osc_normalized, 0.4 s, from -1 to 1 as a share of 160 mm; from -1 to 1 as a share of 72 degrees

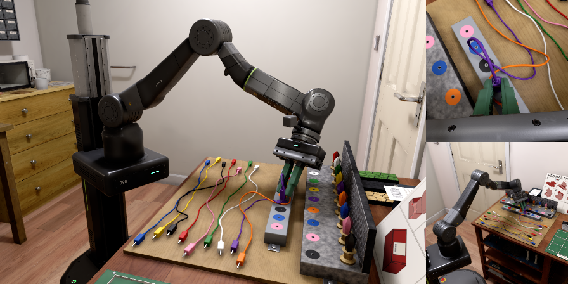R 723 66 65, 4 -56 -82, -100 -7 0, 11. Camera 1119 -547 407, -69 66 -30, 69 73 0

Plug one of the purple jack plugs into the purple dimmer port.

[0.003, -0.002, -0.042, 0.000, 0.000, 0.000, 1.00]
